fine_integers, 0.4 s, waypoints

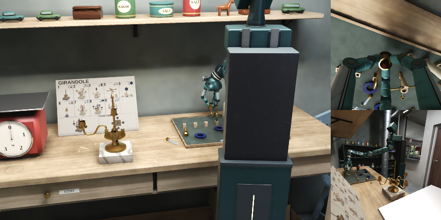R 689 102 105, 13 3 -99, 7 -100 -2, 20, tips 0 -20 152, 15 9 151, -16 9 152. Base. Camera -1246 215 761, 94 7 -34, 7 -100 -1
68940,10163,10499,-31093,-1118,-2076,2035,0,-1957,15174,1517,876,15145,-1589,917,15196,0,0,0

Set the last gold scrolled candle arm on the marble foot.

68920,10124,11629,-31010,-1114,-2444,533,0,448,13869,-1184,-725,13244,1310,-882,13095,-2,0,-3
